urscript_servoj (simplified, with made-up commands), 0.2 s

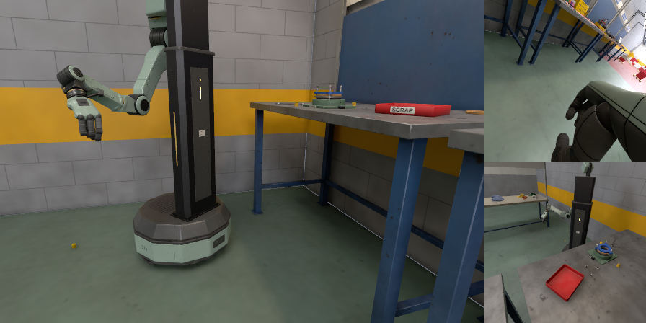R joints -102 30 87 34 -98 -56, -157 552 755, 0 0 -100, -98 20 0, 17, tips 22 31 129, 23 81 130, 8 53 89, -13 48 79. Torso joints 486. Base. Camera -1172 1049 942, 55 -79 -26, -82 -57 1
servoj([-1.7725, 0.5173, 1.5150, 0.5952, -1.7117, -0.9791])
rq_move(218)
set_thumb([0.022, 0.031, 0.129])
set_index([0.023, 0.081, 0.130])
set_middle([0.008, 0.053, 0.089])
set_ring([-0.013, 0.048, 0.079])
set_torso([0.486])
set_base([0.000, 0.000, 0.0000])

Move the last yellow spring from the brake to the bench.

servoj([-1.7725, 0.5227, 1.5240, 0.5963, -1.7234, -0.9711])
set_ring([-0.013, 0.048, 0.080])
set_torso([0.461])
